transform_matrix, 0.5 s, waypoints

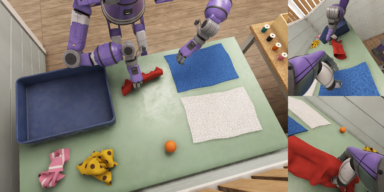R 422 -34 33, -1 1 -100, 100 5 -1, 15, tips 13 26 123, 23 54 126, 5 58 125, -12 62 121. L 369 242 104, 0 0 -100, -34 94 0, 30, tips 15 -24 124, 21 -69 125, 4 -69 125, -13 -69 122. Base. Camera 899 -129 1040, -36 10 -93, 25 97 1
right matrix: -0.054 0.999 -0.009 0.422 0.999 0.054 0.008 -0.034 0.008 -0.009 -1.000 0.033; gripper: 0.015; thumb: 0.013 0.026 0.123; index: 0.023 0.054 0.126; middle: 0.005 0.058 0.125; ring: -0.012 0.062 0.121
left matrix: -0.942 -0.336 -0.002 0.369 -0.336 0.942 -0.001 0.242 0.003 0.000 -1.000 0.104; gripper: 0.030; thumb: 0.015 -0.024 0.124; index: 0.021 -0.069 0.125; middle: 0.004 -0.069 0.125; ring: -0.013 -0.069 0.122
base: 0.000 0.000 0.000

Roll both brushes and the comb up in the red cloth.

right matrix: -0.058 0.998 -0.002 0.423 0.998 0.058 0.002 -0.035 0.002 -0.001 -1.000 0.025; gripper: 0.076; thumb: 0.015 -0.002 0.124; index: 0.021 0.094 0.125; middle: 0.004 0.089 0.126; ring: -0.012 0.089 0.122
left matrix: -0.944 -0.329 -0.005 0.370 -0.329 0.944 0.002 0.242 0.004 0.004 -1.000 0.103
base: 0.000 0.001 0.000
